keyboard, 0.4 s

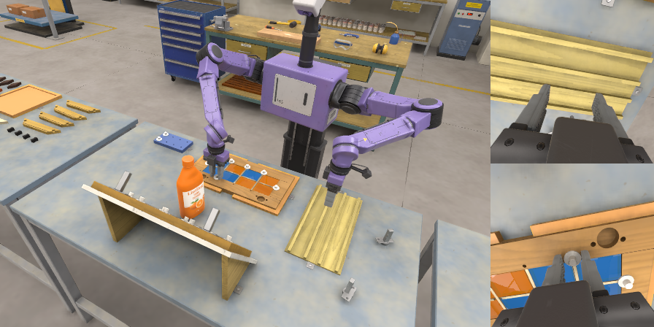R -87 827 990, 0 100 0, -89 0 46, 28. L 340 757 802, 0 100 0, 46 0 89, 67. Base. Camera 865, 2 61 79, 100 -4 0

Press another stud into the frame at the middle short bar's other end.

R> a21 r26 w19 x3
